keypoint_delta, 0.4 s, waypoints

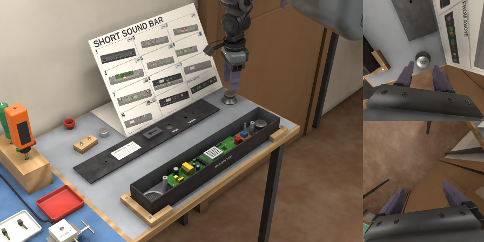R 407 598 1540, 0 100 0, -99 0 -10, 94. L 163 765 1281, 0 100 0, -23 0 97, 49. Base. Camera 835, 0 58 81, 100 0 0

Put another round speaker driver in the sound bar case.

R500500500 L499542498500500500500500500 B500500500
